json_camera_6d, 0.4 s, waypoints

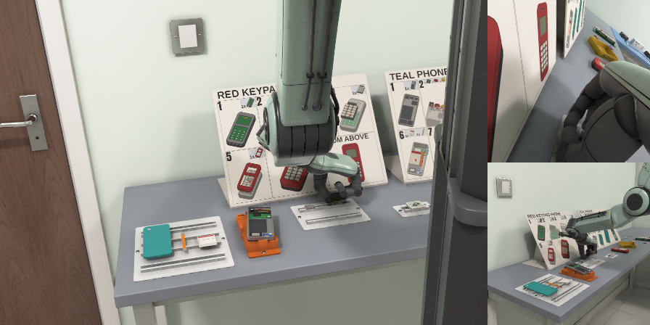R 240 93 1209, 24 87 43, 96 -29 4, 0, tips 22 47 129, 25 63 131, 8 52 89, -13 48 80. Base. Camera 1350, -6 -93 -37
{"arm": {"position": [0.240, 0.093, 1.209], "rotation": [-0.162, -0.405, 0.900, 0.957, -0.286, 0.044], "gripper": 0.000, "thumb": [0.022, 0.047, 0.129], "index": [0.025, 0.063, 0.131], "middle": [0.008, 0.052, 0.089], "ring": [-0.013, 0.048, 0.080]}, "base": [0.000, 0.000, 0.000]}

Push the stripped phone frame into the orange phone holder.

{"arm": {"position": [0.240, 0.080, 1.203], "rotation": [-0.162, -0.405, 0.900, 0.957, -0.286, 0.044], "gripper": 0.000, "thumb": [0.022, 0.048, 0.128], "index": [0.025, 0.061, 0.130], "middle": [0.008, 0.052, 0.086], "ring": [-0.013, 0.048, 0.076]}, "base": [0.000, 0.000, 0.000]}
